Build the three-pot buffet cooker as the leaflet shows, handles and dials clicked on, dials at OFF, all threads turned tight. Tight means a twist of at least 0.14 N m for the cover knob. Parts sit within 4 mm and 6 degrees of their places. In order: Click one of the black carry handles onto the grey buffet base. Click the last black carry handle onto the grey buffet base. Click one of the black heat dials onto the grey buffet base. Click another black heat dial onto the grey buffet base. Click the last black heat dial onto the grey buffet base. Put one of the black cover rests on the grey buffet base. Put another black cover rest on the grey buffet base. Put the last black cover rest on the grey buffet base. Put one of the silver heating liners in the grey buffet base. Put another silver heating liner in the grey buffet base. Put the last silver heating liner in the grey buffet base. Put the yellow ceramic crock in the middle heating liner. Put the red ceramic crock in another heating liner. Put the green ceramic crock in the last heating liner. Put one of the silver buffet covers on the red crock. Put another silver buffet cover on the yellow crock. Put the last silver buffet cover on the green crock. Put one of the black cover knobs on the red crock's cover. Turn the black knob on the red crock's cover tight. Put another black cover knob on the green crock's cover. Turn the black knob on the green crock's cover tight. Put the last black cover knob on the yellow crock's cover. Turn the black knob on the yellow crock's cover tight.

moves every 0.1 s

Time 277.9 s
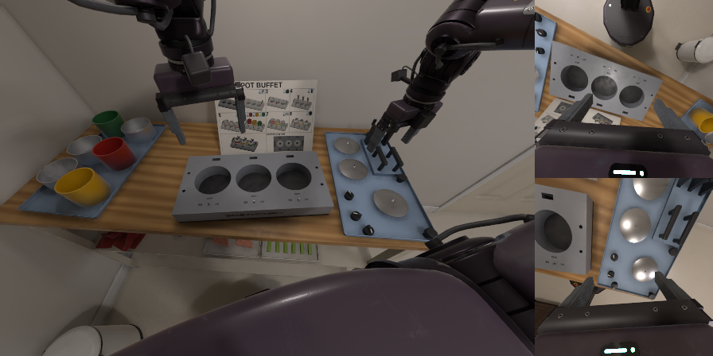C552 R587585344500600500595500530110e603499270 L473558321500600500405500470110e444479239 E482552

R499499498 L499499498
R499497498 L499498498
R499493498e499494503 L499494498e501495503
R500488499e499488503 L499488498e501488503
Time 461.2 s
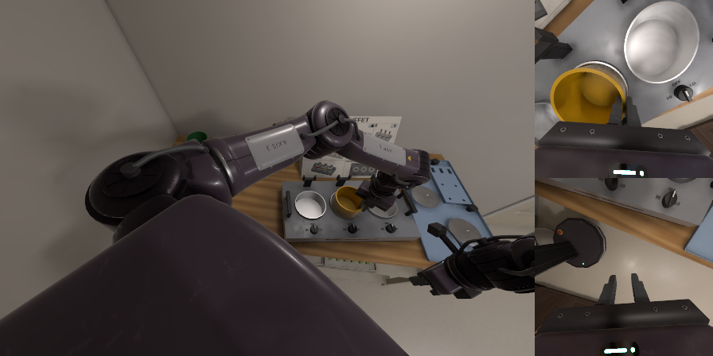C555 R602637259500600500594500534026e616541192 L593661321500600500576500435005e525557314 E547555

L496510500
L496507500
L497506499500500500514
L497503499
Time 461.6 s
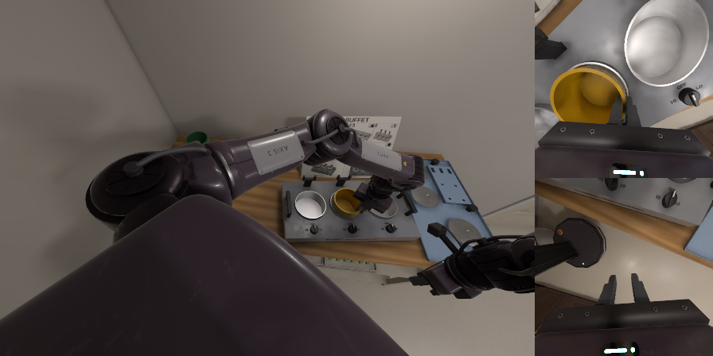C555 R602637259500600500594500534026e616541192 L593665322500600500576500435005e526561312 E547555

hold
hold
hold
hold
hold
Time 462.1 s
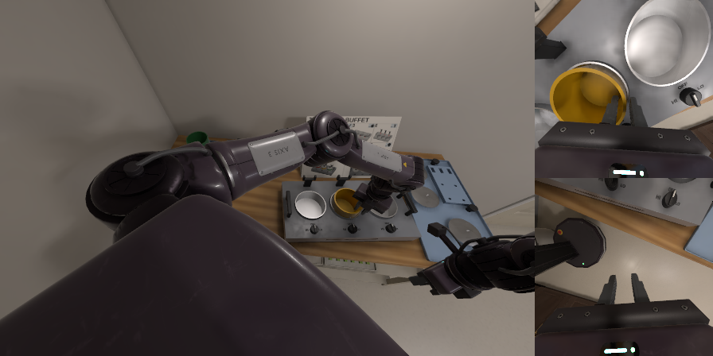C555 R603637259500600500594500534026e616541192 L593665322500600500576501435019e526561312 E547555

hold
hold
hold
L497498500
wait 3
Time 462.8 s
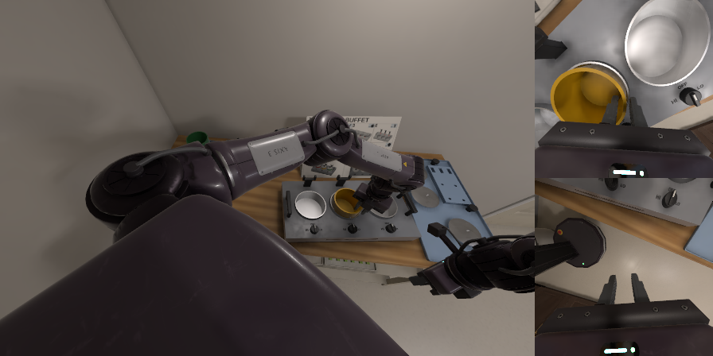C555 R603637259500600500594500534026e616541192 L593665322500600500576500435019e526561312 E547555

L498489499
L497479499
L493475499
L486475498
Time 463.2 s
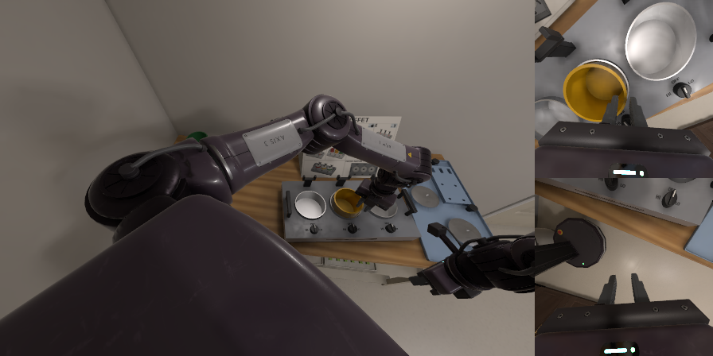C555 R602637259500600500594500534026e616541192 L592657321500600501576501435019e524555316 E547555

L471478496
L456481494
L445486494
L438491495
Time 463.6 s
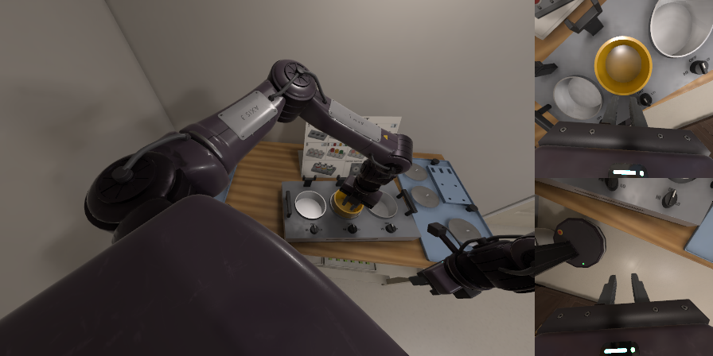C555 R602637259500600500594500534026e616541192 L572649319500600501576500435019e509547332 E547555

L435496496
L435500498e449503526
L435503501
L436504504499499501500
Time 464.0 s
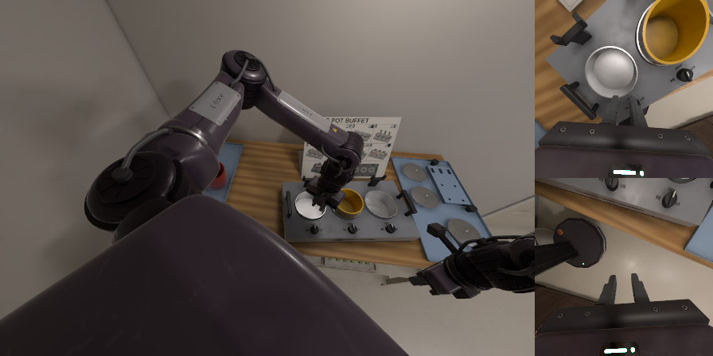C555 R603638259500600500594500534026e617541192 L544650319500600501576500435019e486547344 E547555

L437504506
L437504509
L438504512
L438503515
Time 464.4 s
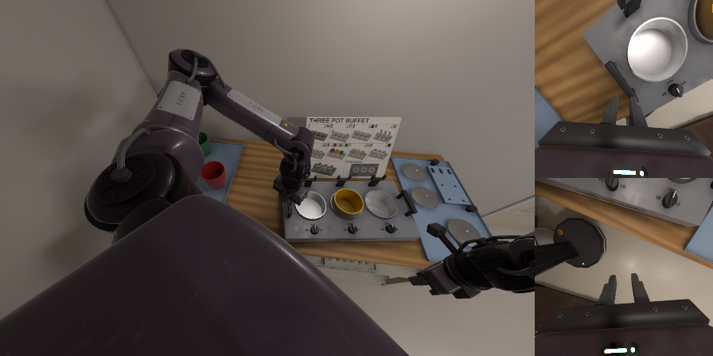C555 R603638259500600500594500534026e617541192 L516652324500600500577500436019e458548346 E547555

L440501518
L440500521
L441499524
L443498526
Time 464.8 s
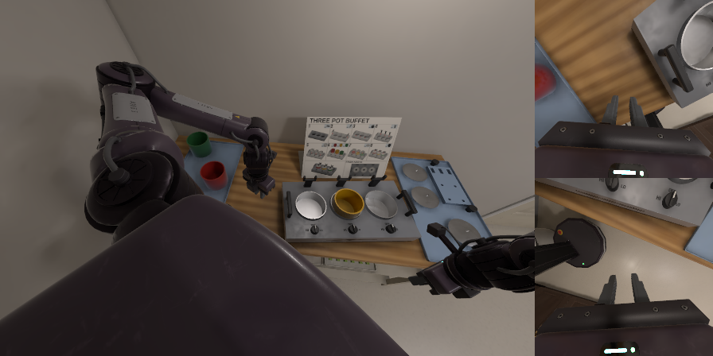C555 R603638259500600500594500534026e617542192 L490652334500600500577500436019e427549336 E547555

L444497528501499500500
L446497531
L447498533
L449500535e480505475
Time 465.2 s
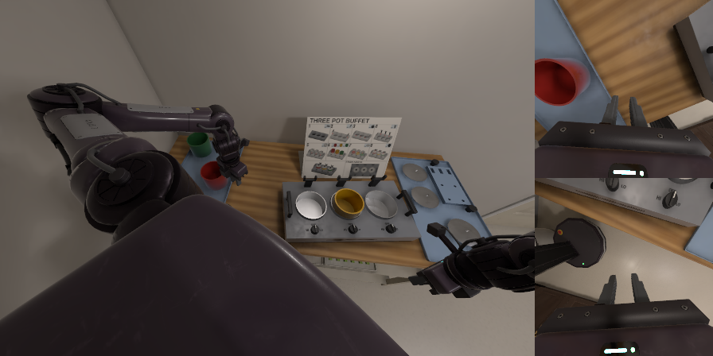C555 R603638259500600500594500534026e618542192 L467651349500600500577500437019e408552319 E547555

L454503534e489504485
L460507531e496501494
L467510526e501500501
L476512520e503500504
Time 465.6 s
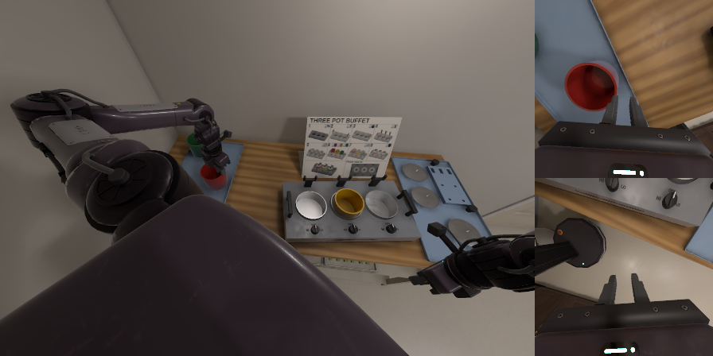C555 R603637259500600500594500534026e618541192 L450655362500600500577500437019e404552314 E547555

L485513512
L493511505
L497506501
L499501499
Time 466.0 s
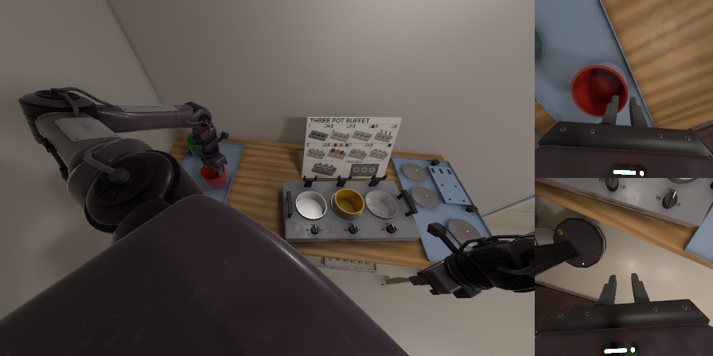C555 R603637259500600500594500534026e618541192 L447660365500600500577500437019e405552316 E547555

hold
hold
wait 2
L501499498
L503499497
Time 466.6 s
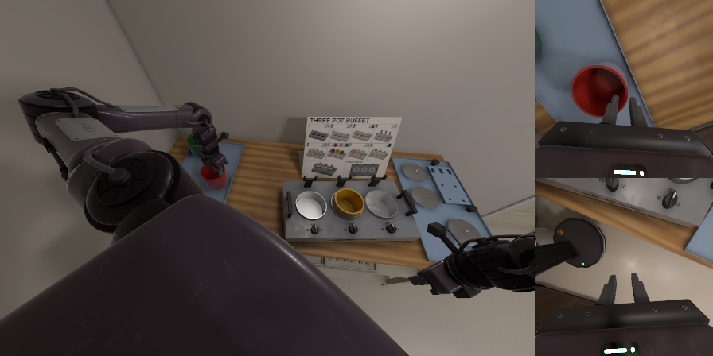C555 R603637259500600500594500534026e618541192 L447660365500600500577500437019e405552316 E547555

hold
hold
hold
L500510497
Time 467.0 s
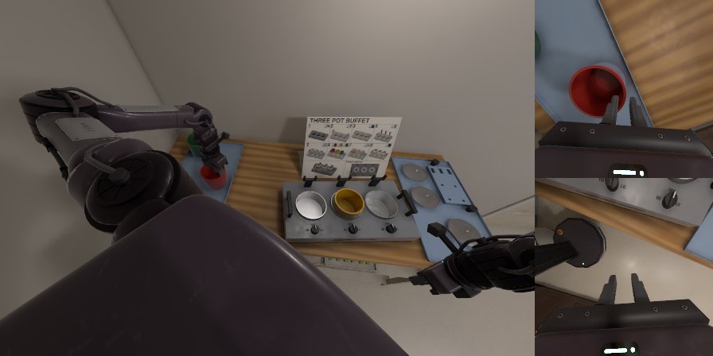C555 R603637259500600500594500534026e618541192 L448660365500600500577500437019e405552316 E547555

L500520496
L500521498
L500517499500500500500
L500512499e509497512
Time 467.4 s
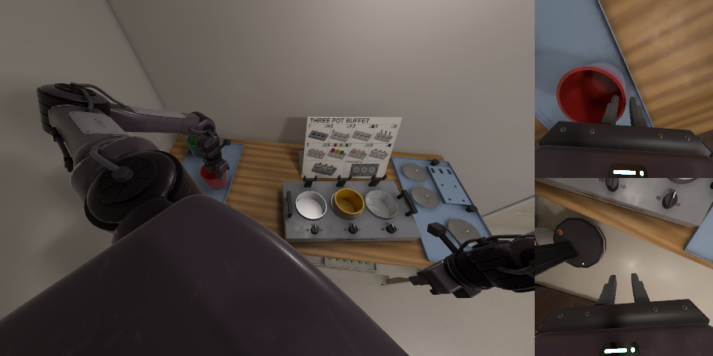C555 R603637259500600500594500534026e618541192 L448669364500600500577500437019e409552321 E547555

L500508498e507497509
L500504498e505499506
hold
hold
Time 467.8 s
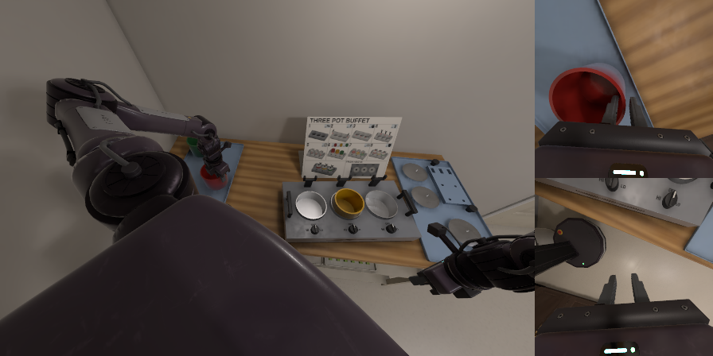C555 R603637259500600500594500534026e618541192 L448671364500600500577500437019e411551323 E547555

L500498498500500500480
hold
L500499499
hold
